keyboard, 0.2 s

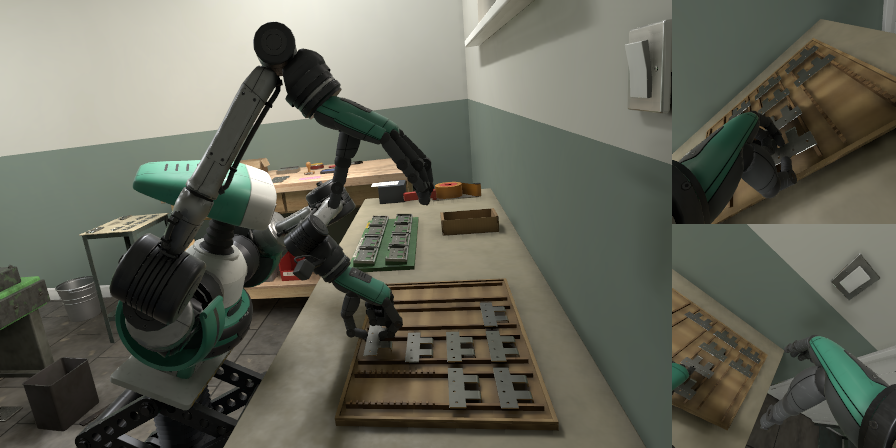R 39 130 626, -1 100 0, 99 1 -17, 96, tips 15 -12 123, 21 106 124, 4 106 125, -13 107 122, -28 104 102. L 15 423 791, -1 100 -1, -98 -1 19, 9, tips 18 -30 106, 18 -63 108, 6 -44 69, -10 -40 61, -21 -40 55. Base. Camera 1304, -3 25 97, 99 13 0

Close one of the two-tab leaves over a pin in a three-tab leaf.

L> d5 r16 w25 x9 middle 0 0 -3 ring 0 0 -1 little 0 0 -1
